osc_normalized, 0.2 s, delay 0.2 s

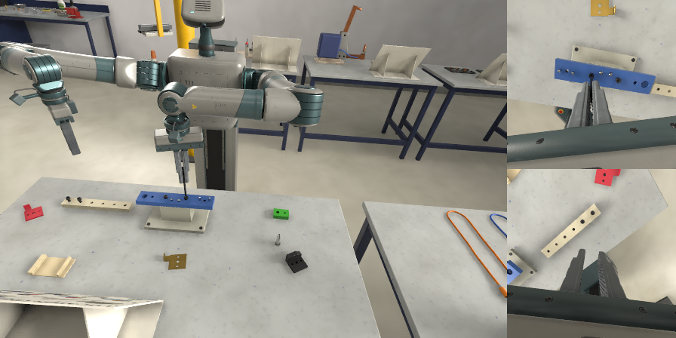R 443 -380 208, 0 0 -100, -74 -68 0, 24. L 524 5 185, 0 0 -100, 33 -95 0, 5. Base. Camera 1182 224 724, -81 0 -59, -5 100 6

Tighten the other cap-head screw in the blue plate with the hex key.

[0.000, 0.000, 0.000, 0.000, 0.000, 0.000, 0.63, 0.001, -0.002, -0.001, 0.001, 0.002, 0.645, 1.00, 0.000, 0.000, 0.000]
